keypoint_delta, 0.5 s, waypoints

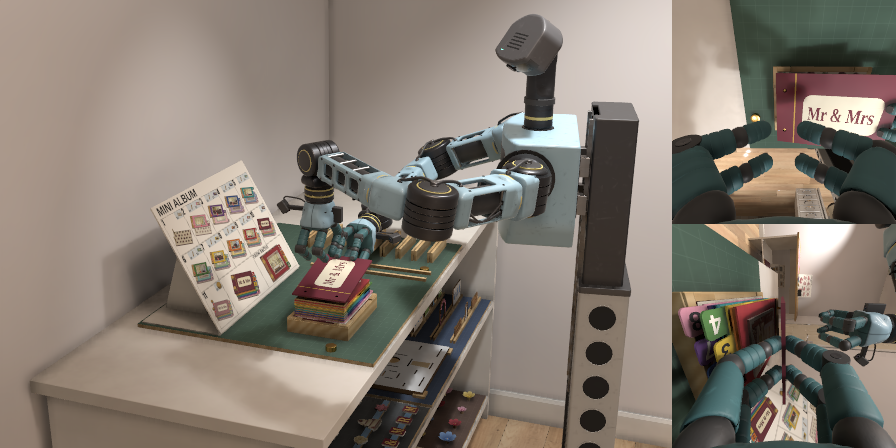R 20 725 1930, -34 17 -92, -5 -98 -16, 0, tips 19 -7 130, 19 6 131, -19 6 130, -19 -7 130. L -35 680 1789, 0 100 0, 36 0 93, 21, tips 19 19 109, 19 -19 109, -19 -18 109, -19 19 109. Base. Camera 1669, 0 32 95, 100 0 0

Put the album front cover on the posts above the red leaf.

R500500498500508501500500499t500524486i500461469m500465471r500535473 L500500501503500504499500496t500499499i500501500m500501500r500500500 B500500500
